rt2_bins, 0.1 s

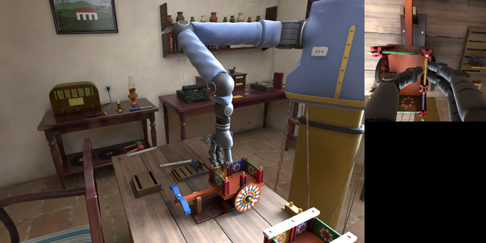R 663 -243 162, -1 -2 -100, -38 -93 2, 9, tips 0 -17 177, 15 15 178, -15 15 178. Base. Camera 1353 223 676, -66 -67 -34, -70 71 -4

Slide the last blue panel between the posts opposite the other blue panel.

0 128 128 128 128 128 128 236 128 127 128 128 128 128 128 128 128 128 128 128
